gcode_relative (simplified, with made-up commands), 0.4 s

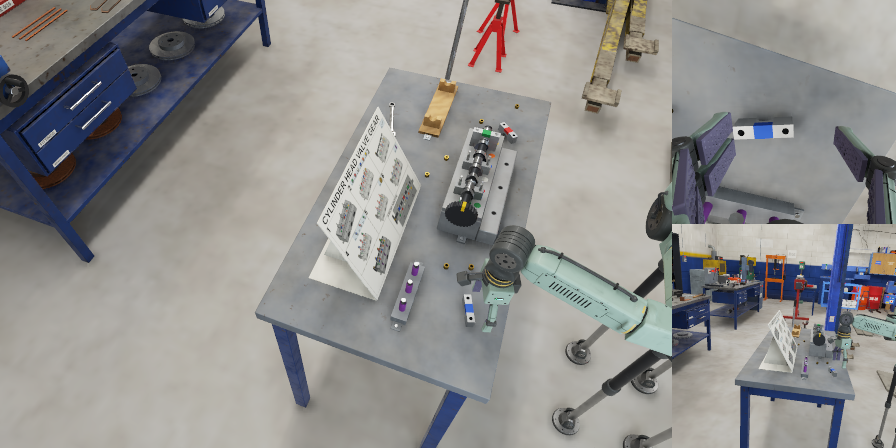R 573 338 84, 0 0 -100, -35 94 0, 92. Base. Camera 641 945 1107, 28 -53 -80, -90 -43 -3

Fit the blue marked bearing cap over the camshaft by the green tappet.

G91 G1 X26.8 Y-14.4 Z-33.8 A0.3 B-0.3 C2.2 S92.3
